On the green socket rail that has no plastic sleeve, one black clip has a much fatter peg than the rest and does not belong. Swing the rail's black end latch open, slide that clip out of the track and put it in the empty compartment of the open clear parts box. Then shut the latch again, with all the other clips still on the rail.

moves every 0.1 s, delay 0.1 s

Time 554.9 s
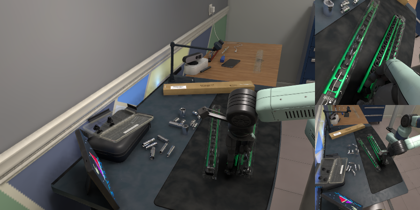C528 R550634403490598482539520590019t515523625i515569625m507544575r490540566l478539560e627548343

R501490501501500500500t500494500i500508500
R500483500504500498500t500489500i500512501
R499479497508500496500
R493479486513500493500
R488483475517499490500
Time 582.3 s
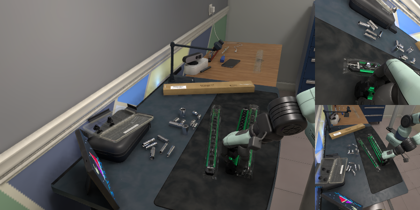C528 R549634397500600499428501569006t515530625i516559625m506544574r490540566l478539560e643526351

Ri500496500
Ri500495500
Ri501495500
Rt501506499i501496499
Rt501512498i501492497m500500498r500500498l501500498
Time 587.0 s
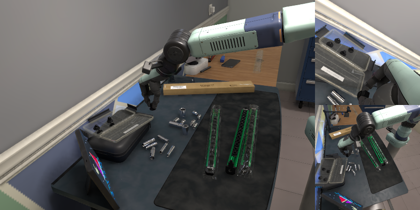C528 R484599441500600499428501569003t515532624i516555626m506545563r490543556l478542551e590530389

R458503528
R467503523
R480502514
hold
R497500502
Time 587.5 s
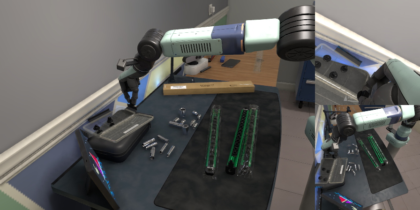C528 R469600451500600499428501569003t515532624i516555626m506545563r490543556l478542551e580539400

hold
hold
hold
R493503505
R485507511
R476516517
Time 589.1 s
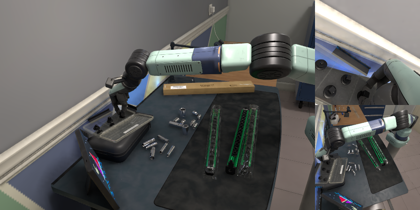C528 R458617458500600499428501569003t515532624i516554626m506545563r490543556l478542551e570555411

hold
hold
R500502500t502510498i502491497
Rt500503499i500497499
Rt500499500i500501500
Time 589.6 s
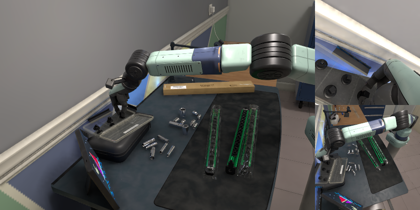C528 R458617458499600499428501569003t515532625i517554626m506545563r490543556l478542551e570555411

Rt500497500i499503500
Rt500495500i499505500
Rt501493499i499512499m500498503r500498504l501498503
Rm500499503r500499503l500499503
Rt500501500i499506500m500499507r500498506l501498505
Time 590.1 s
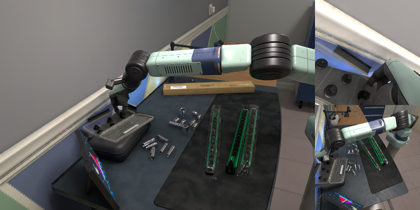C528 R458618458500600499428501569014t515525624i516563625m506544565r490542558l478541552e570555411

R500499500m500500505l500499503
R500495500
R500489500t500499500i500501500m500500502r500500502l500500502
R501480500m500500502r500500502
R503471498t500497500i500502500m500500502r500500502
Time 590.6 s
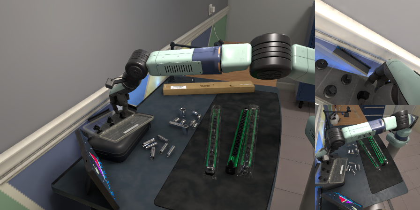C528 R458616458500600499428501569015t515526624i515568626m506543571r490540563l478540557e570554411

R509464493m500500502r500500502l500500502
R515462489m500500502r500500502e513473482
R514472490m500500502
Rl501499501
hold
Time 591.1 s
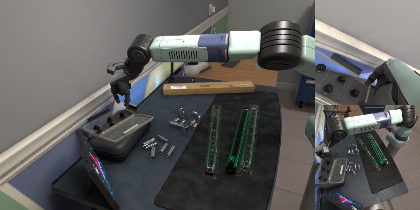C528 R462603455499600499428501569018t515524624i515570626m506543574r490540566l478540559e575545406

hold
hold
R510499492499500500500
R521498484499500499500
R534497472498500498500
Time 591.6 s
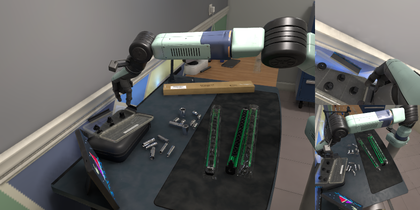C528 R465602453500600498428501569018t515524624i515570626m507543574r490540566l479539560e577542403

R542499465497500497500
R548500458497500497500
R551502455497500496500
R551503452497500496500
R551504451497500496500
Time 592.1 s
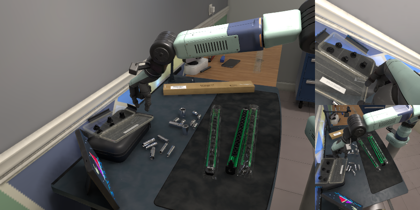C528 R485602437504600494428507569018t515524624i515570626m507543574r490540566l479539560e591529388

R550506450496500496500e541477465
R550507450496500496500
R550509450496500496500
R550511450497500496500
R550513451497500496500
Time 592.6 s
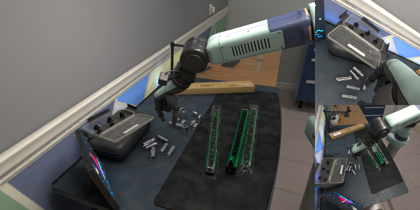C528 R506605417508599489428514568018t515524624i515570626m507543574r490540566l479539560e609520375

R549515451497500496500
R549517452497500496500
R550519453497500496500
R550522455496499496500
R550524458496499496500
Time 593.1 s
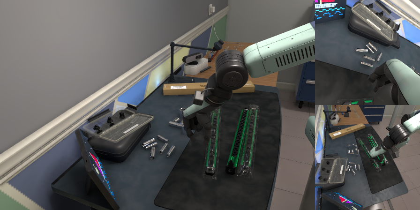C528 R528613398513598485429520568018t515524624i515570626m507543574r490540566l479539560e627515367

R547526464497500496500
R543526470497500497500e526500487
R535523479e520501490
R527519486498500498500
R516512492
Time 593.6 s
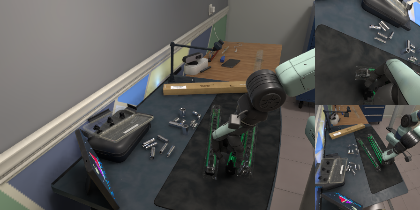C528 R545623386517597481430525567018t515524624i515570626m507543574r490540566l479539560e637514363

R508506496
hold
hold
hold
R503502505
R506504510
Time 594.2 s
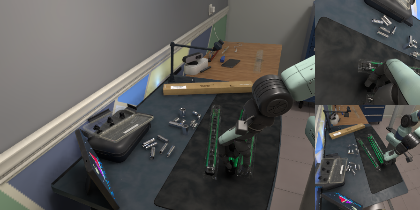C528 R548624386518596481430526566018t515524624i515570626m507543574r490540566l479539560e638514363

R508504516
R509502518
R509501518
R508503518
R508506517
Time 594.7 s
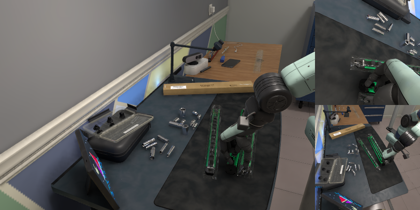C528 R551625393518596481430527566018t515524624i515570626m507543574r490540566l479539560e638512366

R507509517
R507511515
R506512513
R505512510
R503512507
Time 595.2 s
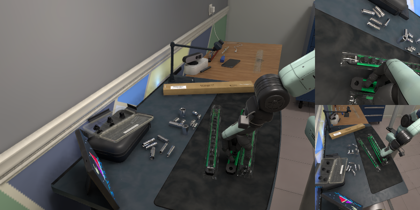C528 R553630399518596481430527566018t515524624i515570626m507543574r490540566l479539560e635511369

R502512504
R501512502
hold
Ri499504501
hold
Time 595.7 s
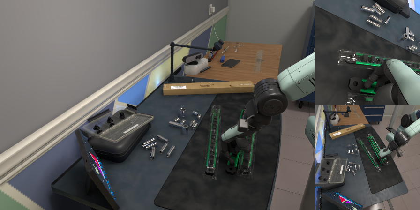C528 R553632400517597481430526567016t515524624i515566625m507543574r490540566l479539560e632512369

Ri499505501
Ri499506501
Ri499507501
R502502499
R502497499i499508502
R501488498t501488500i500521501
R499476498t500487500i500525500
R497462495i500517499
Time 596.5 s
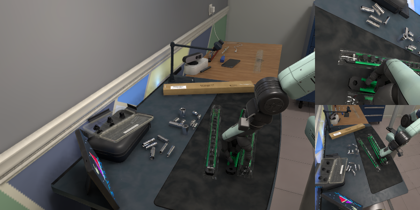C528 R554629399518596481430526566034t515515625i515586626m506543574r490540566l479539560e635510369

R496451494i500500499
R496446491i500493500
R496448490i500493500
R496459492
R498476495
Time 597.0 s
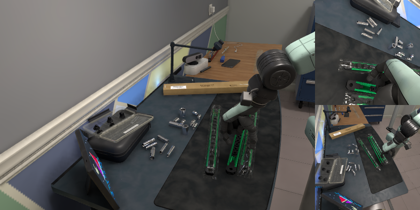C528 R552609396518596481430526567038t515511624i515583625m506543574r490540566l479539560e646505373

R499490498
hold
hold
hold
hold
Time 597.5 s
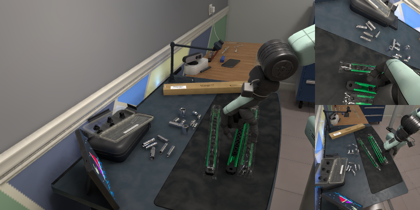C528 R552607396518596481430527566038t515511624i515583625m506543574r490540566l479539560e647504373

hold
hold
hold
hold
hold
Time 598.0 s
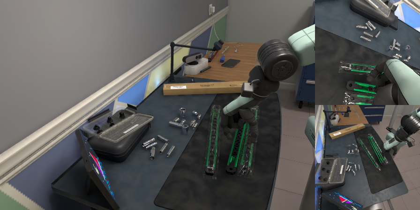C528 R552607396518596481430527566038t515511624i515583625m506543574r490540566l479539560e647504373

done
